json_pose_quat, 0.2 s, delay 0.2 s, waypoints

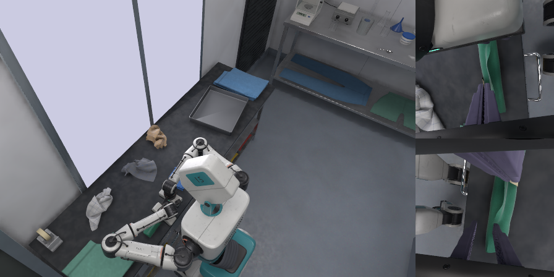R 329 -8 31, -2 0 -100, 100 4 -2, 36. L 348 102 72, 42 2 -91, -91 -4 -42, 1. Base. Camera -202 532 1639, 33 -53 -78, -81 -58 6
{"right": {"position": [0.329, -0.008, 0.031], "rotation": [0.006, -0.691, -0.723, 0.008], "gripper": 0.036}, "left": {"position": [0.348, 0.102, 0.072], "rotation": [0.157, -0.704, 0.676, -0.149], "gripper": 0.001}, "base": [0.000, 0.000, 0.000]}

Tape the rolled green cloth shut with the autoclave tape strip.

{"right": {"position": [0.330, -0.009, 0.032], "rotation": [0.001, -0.691, -0.722, 0.003]}, "left": {"position": [0.341, 0.100, 0.067], "rotation": [0.156, -0.705, 0.676, -0.151], "gripper": 0.000}}
